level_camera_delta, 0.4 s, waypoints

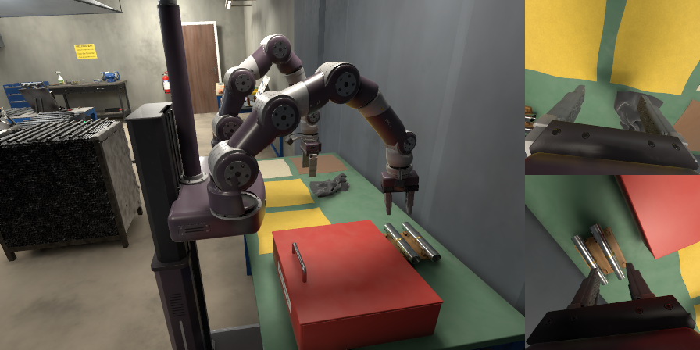R 401 479 797, 13 99 2, -97 12 20, 48. L 170 471 1128, 0 100 0, -13 0 99, 94. Base. Camera 631, -2 40 92, 100 4 0

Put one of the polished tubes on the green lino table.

R557533509498477495500 L500500500 B500500500
